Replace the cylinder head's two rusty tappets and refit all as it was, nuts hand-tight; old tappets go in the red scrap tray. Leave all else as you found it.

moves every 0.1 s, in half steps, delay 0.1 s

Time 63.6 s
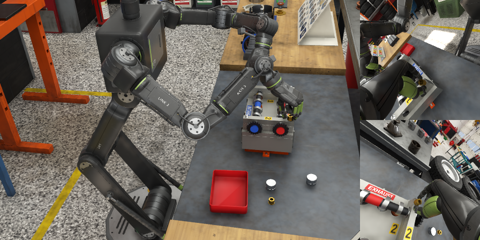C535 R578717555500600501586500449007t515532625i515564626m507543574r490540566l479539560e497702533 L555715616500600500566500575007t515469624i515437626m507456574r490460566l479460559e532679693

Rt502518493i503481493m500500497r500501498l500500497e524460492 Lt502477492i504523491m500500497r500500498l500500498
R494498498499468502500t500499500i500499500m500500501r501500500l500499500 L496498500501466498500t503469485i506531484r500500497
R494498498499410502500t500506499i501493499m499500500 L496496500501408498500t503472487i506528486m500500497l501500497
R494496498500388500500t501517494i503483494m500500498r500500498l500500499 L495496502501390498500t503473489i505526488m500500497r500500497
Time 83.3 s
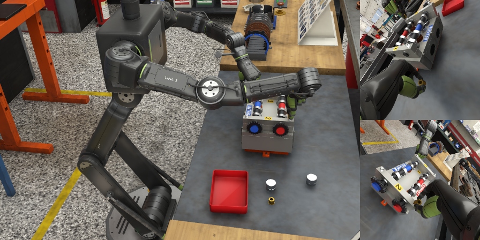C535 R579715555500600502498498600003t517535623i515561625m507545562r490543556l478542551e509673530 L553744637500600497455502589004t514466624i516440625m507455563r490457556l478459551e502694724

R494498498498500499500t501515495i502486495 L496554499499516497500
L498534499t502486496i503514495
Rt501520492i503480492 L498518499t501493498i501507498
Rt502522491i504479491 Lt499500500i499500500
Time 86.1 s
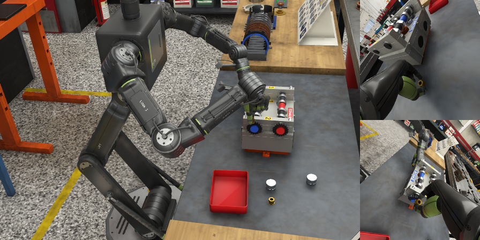C535 R537714546499600503541498591003t517535624i515561625m507545562r490543556l478542551e467694495 L553753637501600497462503592012t515472624i515434625m507457574r490460566l479461560e501696722

R406584483503550503500t500513496i502487496
R426598486503544503500
R452612492503534503500t500511497i502489497
R472616495501526503500t500510497
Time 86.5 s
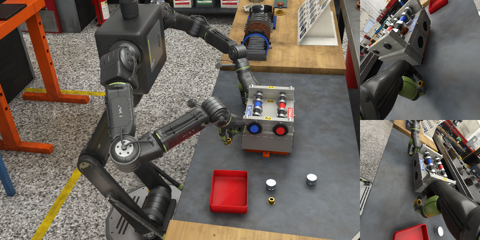C535 R521735542497600506569498573003t516535624i515562625m507545562r490543556l478542551e440696489 L552753637501600497462503592012t515472624i515434625m507457574r490460566l479461560e501697722

R486598499501516503500t499508497i501490497
R493574502500510500500t499506498i501492498
R497548501t500505498i501494498m500500501
R497528501t500504499i501495499
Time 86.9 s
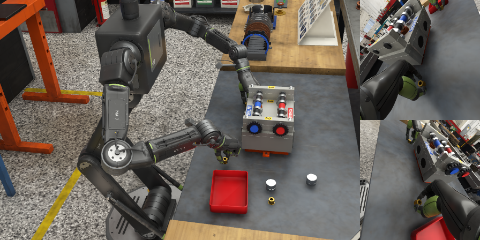C535 R519752542497600506575498566004t515534624i515562625m507545563r490543556l478542551e435701492 L553753637501600497462503592012t515472624i515434625m507457574r490460566l479461560e501697722

R497512501500500500500t500502500i500498500
R497506501t500499500i500501500m500500499
Rt500498500i499503500m500500499
Rt500496500i499504500
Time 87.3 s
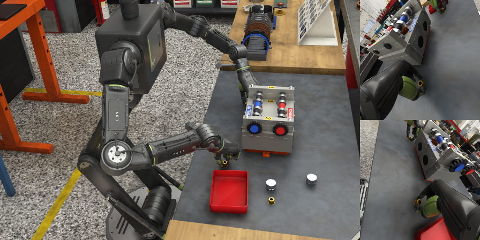C535 R519754542497600506575498566006t515533624i515563626m507545562r490543556l478542551e435701492 L553753637501600497462503592012t515472624i515434625m507457574r490460566l479461560e501697722

hold
Ri500503500
R498498499t500498500 L497496501
R498482499 L497482501500502500500
R500458500500498500500t500498500 L497464501
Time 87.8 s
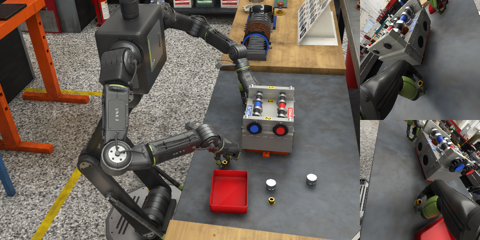C535 R519754542497600506575498566011t515530624i515567626m507545562r490543556l478542551e435701492 L552753637501600497462503592012t515472624i515434625m507457574r490460566l479461560e501696722

R501426503500492500500m500499504r500498503l500500502 L500436500500506500500
R503398503499488497500t500496500i500502500m500499506r500497504l500499503 L501410498502512501500t500504500i500496500
R515382506499480497500t500495500i500503500m499501507r500498506l501497504 L505394493502522501500
R529378513499470497500m499500507r500500504l501498505 L510388487502532501500
